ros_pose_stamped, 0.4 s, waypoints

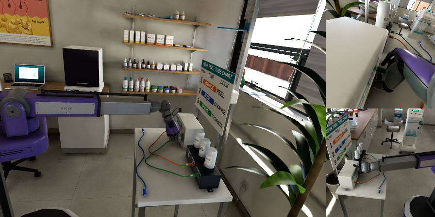R 832 -234 910, 39 -18 -90, -41 -91 0, 10, tips 17 27 104, 18 69 105, 7 36 85, -8 31 78, -18 32 69. Base. Camera 172 -1052 1523, 50 79 -37, 86 -50 9
pose: {position: {x: 0.8322, y: -0.2339, z: 0.9104}, orientation: {x: 0.954, y: -0.203, z: 0.216, w: 0.046}}
gripper: {position: 0.0103}
thumb: {thumb_x: 0.0170, thumb_y: 0.0269, thumb_z: 0.1040}
index: {index_x: 0.0176, index_y: 0.0687, index_z: 0.1051}
middle: {middle_x: 0.0067, middle_y: 0.0356, middle_z: 0.0853}
ring: {ring_x: -0.0084, ring_y: 0.0311, ring_z: 0.0779}
little: {little_x: -0.0179, little_y: 0.0321, little_z: 0.0691}
base: {forward: 0.0000, left: 0.0000, turn_left: 0.000}

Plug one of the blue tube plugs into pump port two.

pose: {position: {x: 0.8300, y: -0.2323, z: 0.9182}, orientation: {x: 0.954, y: -0.203, z: 0.217, w: 0.046}}
gripper: {position: 0.0106}
index: {index_x: 0.0175, index_y: 0.0685, index_z: 0.1051}
middle: {middle_x: 0.0067, middle_y: 0.0364, middle_z: 0.0866}
little: {little_x: -0.0177, little_y: 0.0327, little_z: 0.0702}
base: {forward: 0.0001, left: 0.0000, turn_left: 0.000}
